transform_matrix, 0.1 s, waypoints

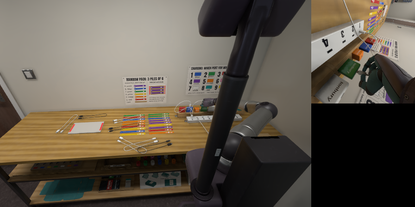R 762 -137 120, 86 -3 -50, -5 99 -15, 2, tips 15 35 107, 18 58 108, 7 45 62, -10 43 56, -22 42 51. Base. Camera -368 342 823, 85 -2 -52, -2 -100 0
matrix: -0.500 -0.049 0.865 0.762 -0.150 0.988 -0.031 -0.137 -0.853 -0.146 -0.502 0.120; gripper: 0.002; thumb: 0.015 0.035 0.107; index: 0.018 0.058 0.108; middle: 0.007 0.045 0.062; ring: -0.010 0.043 0.056; little: -0.022 0.042 0.051
base: 0.000 0.000 0.000

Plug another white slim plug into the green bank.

matrix: -0.509 -0.050 0.859 0.762 -0.049 0.998 0.029 -0.140 -0.860 -0.027 -0.510 0.115; gripper: 0.000; thumb: 0.020 0.052 0.096; index: 0.023 0.039 0.094; middle: 0.007 0.045 0.063; little: -0.021 0.041 0.053
